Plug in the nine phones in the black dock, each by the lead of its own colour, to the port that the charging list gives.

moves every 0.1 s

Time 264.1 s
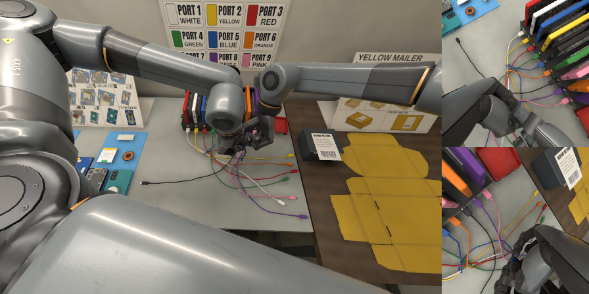C557 R519613325429565474570570484001t517533608i525557609m506545564r486542557e597534285 L518610324571569516570429495002t516463623i524443625m506446624r487459557e422534326 E518558

Rt500498500i500502500
Rt499497500i500503500
Rt500495500i501506500m500500502r500499502
Rm500499505r500499505 L500500500
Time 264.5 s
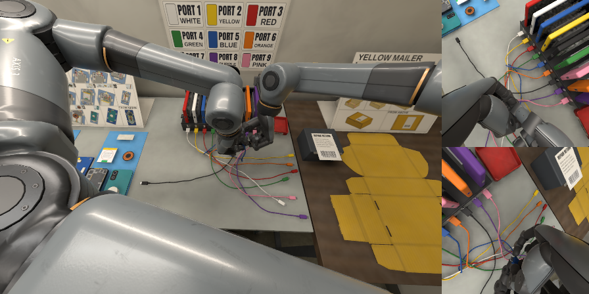C557 R519613325429565474570570484008t517529608i525562609m506545565r487542558e597534285 L518610324571569516570429495002t516463623i524444625m506446624r487458557e422534326 E518558

Rt500496499m500498507r500499505
Rt500499499m500499507r500499506
Rm500500506r500499505
Rt500501500r500499504
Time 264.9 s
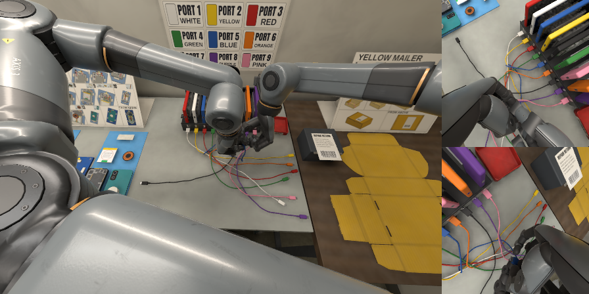C557 R519613325429565474570570484010t517527607i525564609m506543573r487540565e597534285 L518610324571569516570429495002t516463623i524444625m506446624r487458557e422534326 E518558

hold
Rm500501502r500500501
hold
Rm500500502
Rm500500502
hold
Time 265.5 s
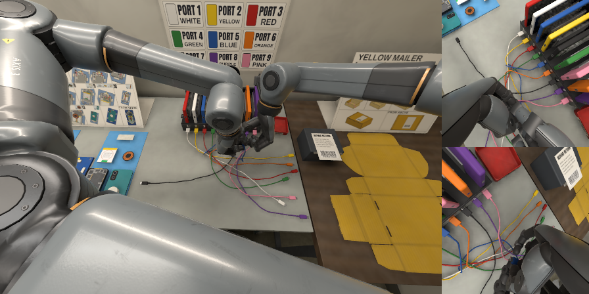C557 R519613325429565474570570484010t517528607i525564609m506544575r487540566e597534285 L518611324571569516570429495001t516463623i524444625m506446624r487458557e422534326 E518558

hold
hold
hold
R502499501 Lt502489497i499507498m500506498r500499500
R504497503 Lt503482494i499511496m500509496
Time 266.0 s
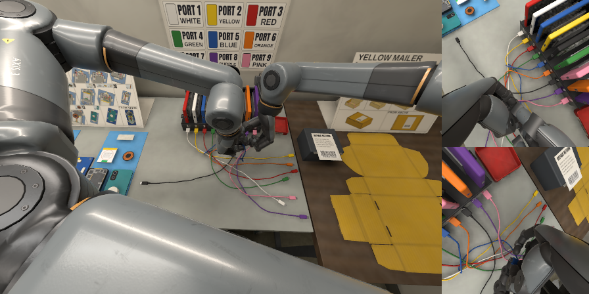C557 R519612326429565474570570484010t517528607i525564609m506544576r487540566e597534285 L518610324571568516570429495001t516463623i524444625m506446624r486457557e422534326 E518558

R510493505t500501500 Lt503480492i499512495m500510495
R515491505m500500499 L499500500500500501500t503480492i499513495m500511495
R519491504500501499500 L496500501500499504500t503480492
R522492502499502499500t500501500 L492500504499499508500
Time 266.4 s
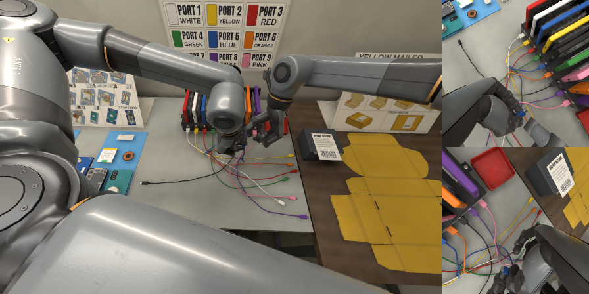C557 R526609328429565475570570483009t517528607i525564609m506544575r487540566e600533282 L517611324568571517573432496000t516462623i524444625m506447624r486457557e422534326 E518558

R523494498496507498500 L485500508499498514500
R523496495494513496500 L479502511499497519500
R523498492492518493500 L474503513499497521500t503478491i499514495m500511494
R522499489491520493500e508492490 L472504515499497522500t504475489i499515494m500513493
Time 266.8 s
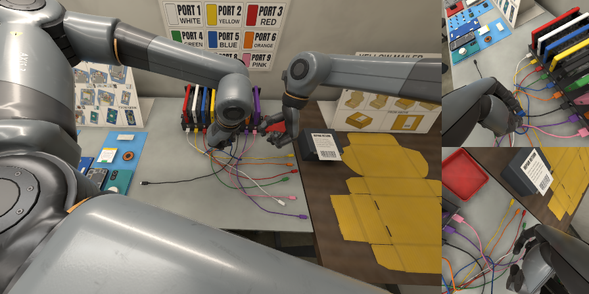C557 R536607325429569483569562462008t517529607i525564609m506544575r487540566e604531278 L506612329545587518589454500000t516462623i524445625m506448624r486457557e426532327 E518558

R519500486491520493500e508491489 L471506517498496522500t504472487i499517493m500514492
R518501484491521493500 L472507518498496523500t505470486i499518492m500515492e517496505
R516504482490521493500 L473508519499497523500e520500506
R514505481490520493500 L475508519499497522500m500514492e519503506
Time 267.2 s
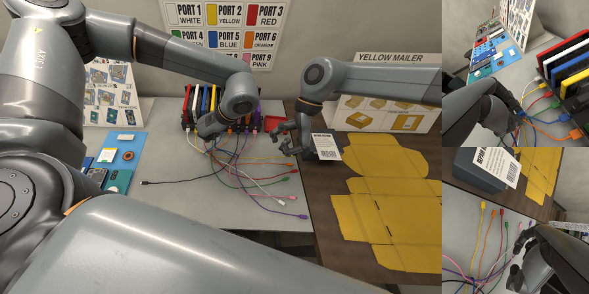C557 R544609319433574495558548434008t517529607i525564609m506544575r487540566e608528273 L493615337513598517599486505000t516462623i524445625m506449624r486457557e433531329 E518558

R513507481491520493500 L476511520499497519500
R511507481491521493500 L478511522500497515500
R510508480490521493500 L482510521500498509500
R509509480490520493500 L488508518500500504500t504476490i499515494m500511494r500500499
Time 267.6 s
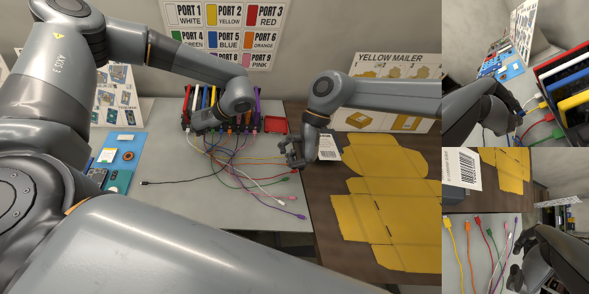C557 R549612310442581504538532413008t517529607i525564609m506544575r487540566e612528268 L484620346494599515600504509000t516462623i524445625m506449624r486457557e437534331 E518558

R509510480491520493500 L494506512t503479492i499514495m500510495
R510510480491520493500 L498504508
R510511481490521493500 Lt503478491i499515494
R509512482490521493500 L500500501
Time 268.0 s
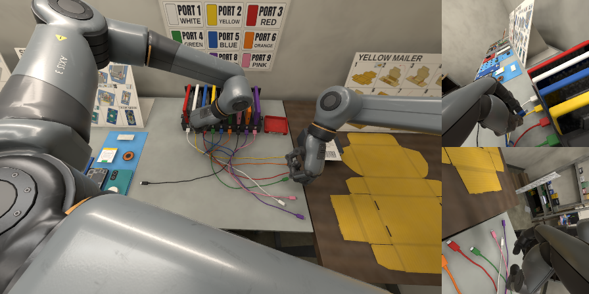C557 R554617302454588509511516402008t517529607i525564609m506544575r487540566e615528263 L483621349494599516600505508000t517462623i524444626m506449625r486457556e437535331 E518558

R508513483491520493500
R508514484491520493500e504501493
R507515484491521493500
R507516485491521493500
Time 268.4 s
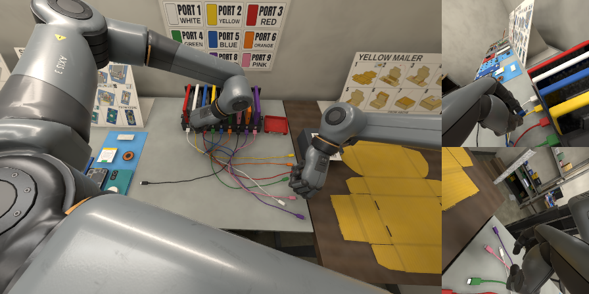C557 R557624295467594509481503402008t517529607i525564609m506544575r487540566e618529260 L483621349494599516600505508000t517462623i524444626m506448625r486457556e437535331 E518558

R507518487491519493500
R506519489492517494500
R504520491495512496500
R503521493497507498500
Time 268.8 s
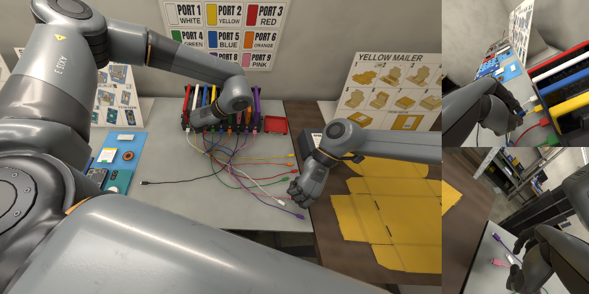C557 R560631291475597506461495408008t517529607i525564609m506544575r487540566e619533258 L483621349494599516600505508000t517462623i524444626m506448625r486457556e437534331 E518558

R502518496
R502515498
R501510499
R500506499
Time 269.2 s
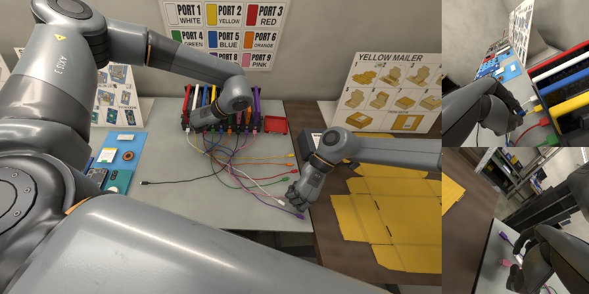C557 R560638290476597505459495409008t517529607i525564609m506544575r487540566e619536260 L483621349494599516600505508000t517462623i524444626m506448625r486457556e437534331 E518558

hold
hold
hold
hold
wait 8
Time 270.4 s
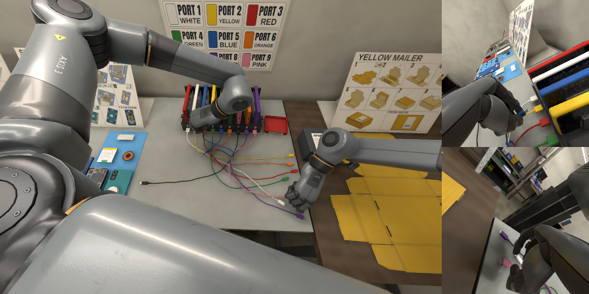C557 R560638290476597505459495409008t517529607i525564609m506544575r487540566e619537260 L483621349494599516600505508000t517462623i524444626m506448625r486457556e437534331 E518558

hold
L500500505499502502500
L500500510498505503500
L501500512497507504500
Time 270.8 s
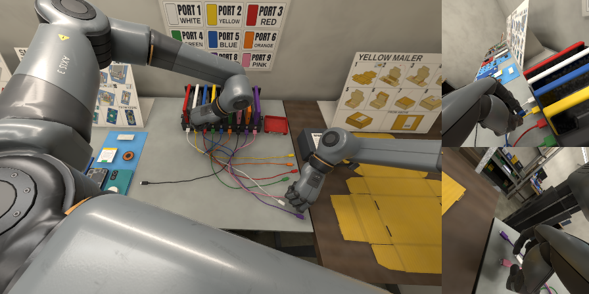C557 R560638290476597505459495409008t517529607i525564609m506544575r487540566e619537260 L483621352492599514600508504000t517462623i524444626m506448625r486457556e438535331 E518558

L501499511497507504500
L501499510497507503500
L500500509498506503500
L500500507
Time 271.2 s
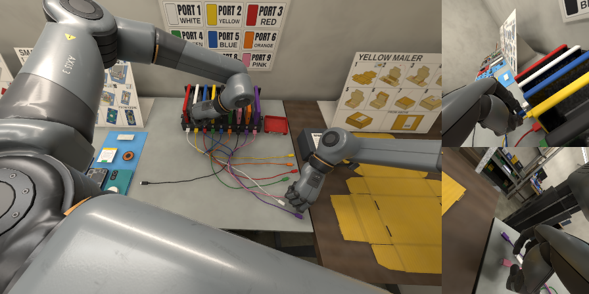C557 R560638290476597505459495409008t517529607i525564609m506544575r487540566e619537260 L483621356488599511599513494000t517462623i524444626m506448625r486457556e441534331 E518558

L500500506
L500500504500501500500
L500500503
L500500504
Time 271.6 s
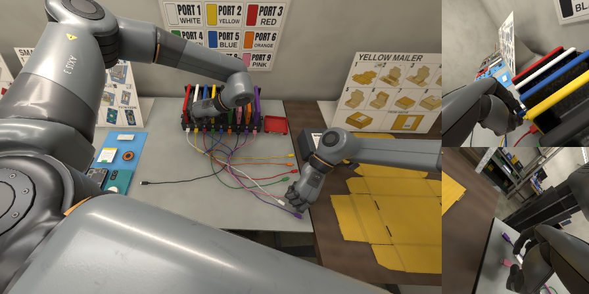C557 R560638290476597505459495409008t517529607i525564609m506544575r487540566e619537260 L483621358488599511599513493000t517462623i524444626m506448625r486457556e442534332 E518558

L500500504
L500500504
L500500505t503475489i499517493m500513492
L500500506t504472487i498519492m500515491
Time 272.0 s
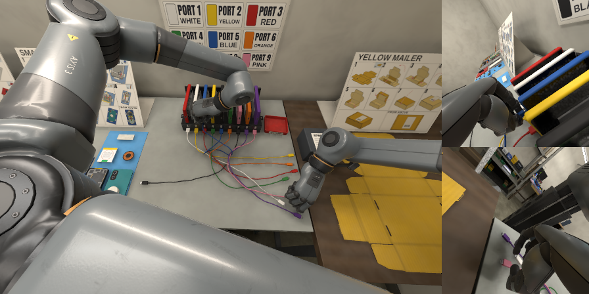C557 R560638290476597505459495409008t517529607i525564609m506544575r487540566e619537260 L483621359488599511599513493000t516462623i524444626m506449625r486457556e442535332 E518558

L500500508t505469485i498520491m500516490
L500500509
L500500510
L501500510
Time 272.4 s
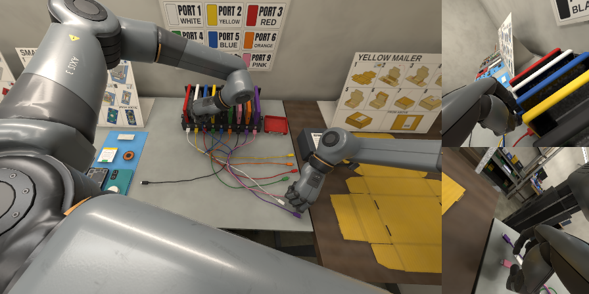C557 R560638290476597506459495409008t517529607i525564609m506544575r487540566e619537261 L483621361488599510599513493000t515461623i524444626m506449624r486457556e442535332 E518558

L501500510
hold
hold
hold
L500500504501500500500t506471486m500515491r500500501
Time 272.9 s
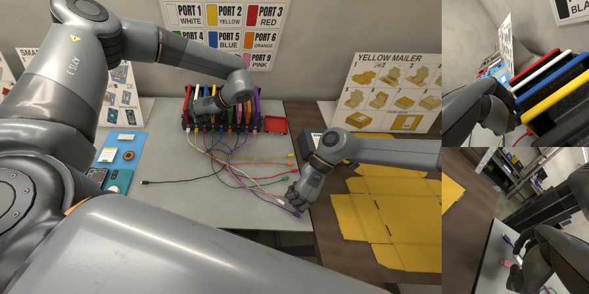C557 R561638290476597506459495409008t517529607i525564609m506544575r487540566e619537261 L483621361487599510599513493000t515461623i524444626m506449624r486457556e443535333 E518558

L500500501t504478491i499514494m500509494r500501503
L501500501500500500500t502494498i500501499m500498498r500501505
L500500501t501506501i500495499m500490500r500502509
Lt501508501i501495499m500490500r500502507
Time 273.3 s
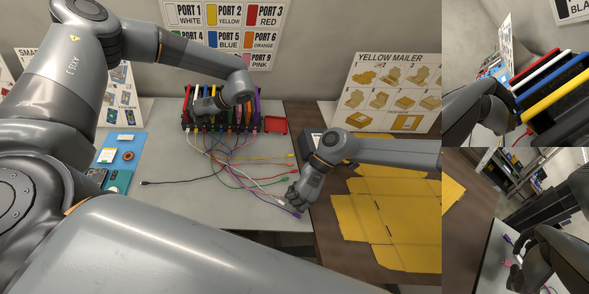C557 R560638290476597505459495409008t517529607i525564609m506544575r487540566e619537260 L483621360487599510599513493002t516461623i525441626m506445624r487459562e443535332 E518558

Lt501509501i500496499m500491501r500501505
Li500498500m500496501
Lt500501500m500499500
R500501500500501500500 L500499499t500501500i500498500
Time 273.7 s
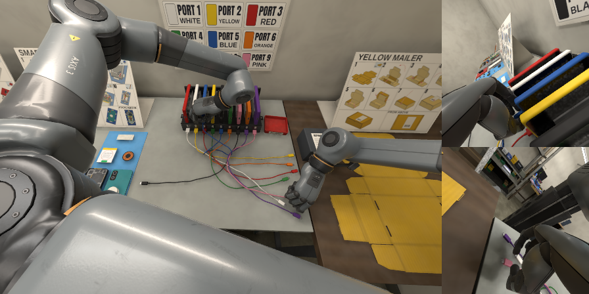C557 R560638290476597505459495409008t517529607i525564609m506544575r487540566e619537260 L483621360487599510599513493016t517469624i525438625m506437625r487460566e443535332 E518558

R500503500500503500500 L500495498t500499500
R501506500500505500500 L500490496t499500500i500499500
R501510499501505499500 L502483490t500499500e502482497
R501512499501504499500 L504478484500499499500t500501500e503478496
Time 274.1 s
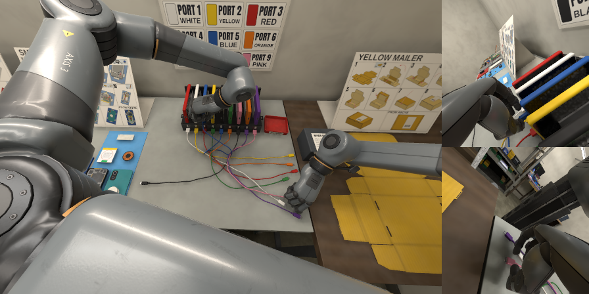C557 R561641290477597507453495412008t517529607i525564609m506544575r487540566e620538259 L484617358487599510599513493016t516469624i525437625m506437624r487460566e442531331 E518558

R500510499 L508477477500499495500t501500500e493482495
R500506499t500502500i500497500 L511480473500498489500e483487494
R500503500t500504500i500495500 L513484471501497483500
R500501501500500500500 L514487470501496479500
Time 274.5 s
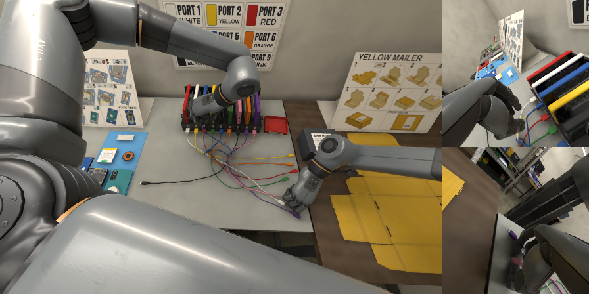C557 R561644289477597508452495412005t517530607i525561608m506544575r487540566e619540260 L489608347502599512600498496016t517469624i525437625m506437624r487460566e436524328 E518558

Rt500503500i500496500 L516491469500496477500
Rt500502500i500496500 L518494469500496477500
Rt500502500i500496500 L519495470500496477500
Rt500500499i500499499 L520497470501496477500
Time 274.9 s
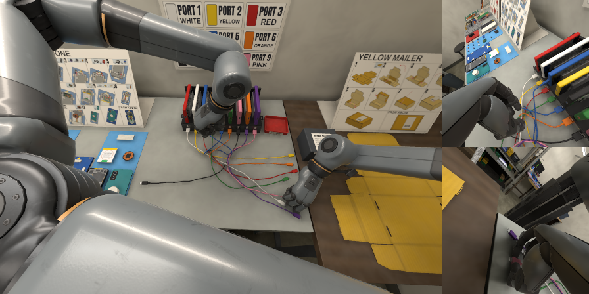C557 R561644290477597507452495412001t517533608i525557609m506544575r487540566e619540260 L497605334535593514594465501016t517469624i525437625m506437624r487460566e424524324 E518558

Rt501504497i500496497m500500497r500500498 L520499471501496477500
Rt501508496i499493496r500500497 L520500473500496477500
Rt501509496i499492496m500500497 L517501477500497478500
Rt501509497i499490496m500500497r500500497 L513501481501497479500
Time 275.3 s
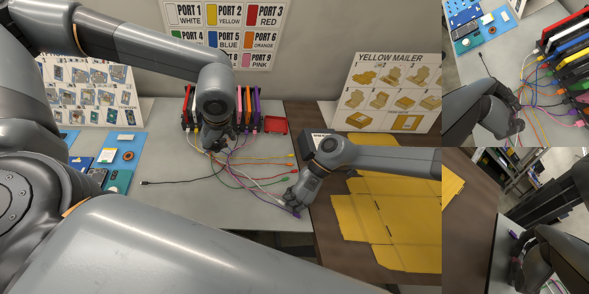C557 R561644290477597507452495412000t517534606i525557608m506544573r487540564e619540260 L506604323560578518579439505016t517469624i525437625m506437624r487460566e416526320 E518558

Ri499490495m500500497r500500497 L509502487501497484500
Ri499491496m500500497 L505501493500499490500
Rt502510496i499491495m500500497r500500497 L503501497500500495500
Rt502509496m500500497 L501501499
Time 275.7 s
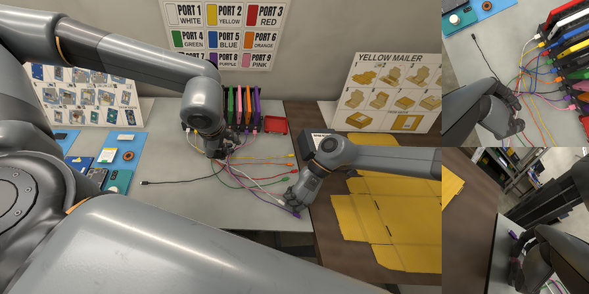C557 R561644290477597507452495412000t517534607i525556609m506544569r487540561e619540260 L510604319574564520565424507016t517469624i525437625m506437624r487460566e411527318 E518558

R500501500t502510496m500500497r500501497
Rm500500497
Rm500500497
R500498500m500501498r500501499
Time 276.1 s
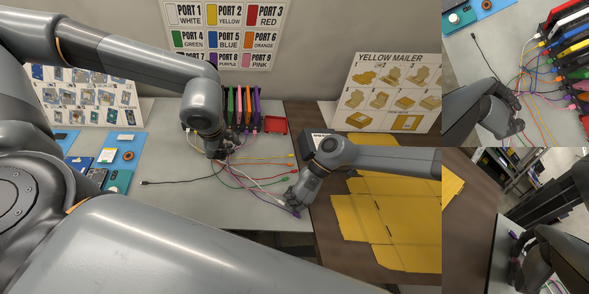C557 R561644290477597507452495412000t517534607i525556609m506544564r487541558e619540260 L510604318574564520564424507016t517469624i525437625m506437624r487460566e411527318 E518558

R500495500
R499489501t501507497i499492495r500501499
R498483501500499500500t501504498i500495497r500501499e499488499
R497480502501495502500t501503499i500496498
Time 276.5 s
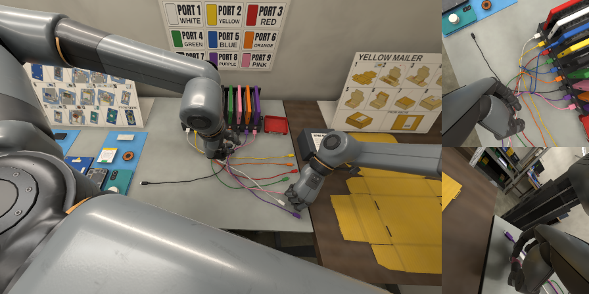C557 R560640290477597507452495412000t517534607i525557609m506545563r486542557e619537259 L510604318574564520564424507016t517469624i525437625m506437624r487460566e411527318 E518558

R496480503503491503500
R495480505506486505500r500500501
R494481506507482506500
R492481507508479507500t501504498i500495497
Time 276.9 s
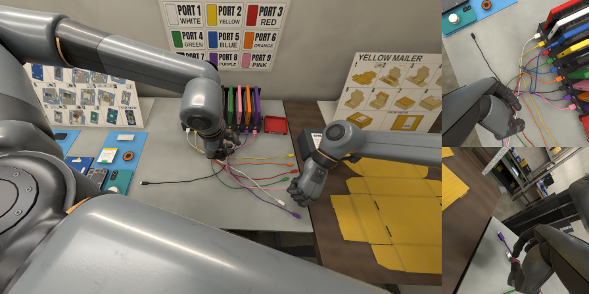C557 R558631292469594510471500404001t517534607i525556609m506545563r486543557e619533258 L510604318574564520564424507016t517469624i525437625m506437624r487460566e411527318 E518558

R490483508508478507500t501505498
R489484510508479507500t501506497i500494496r500500499
R489485511508479507500t501507497i499493495
R489487511508479507500t501506498i500494496
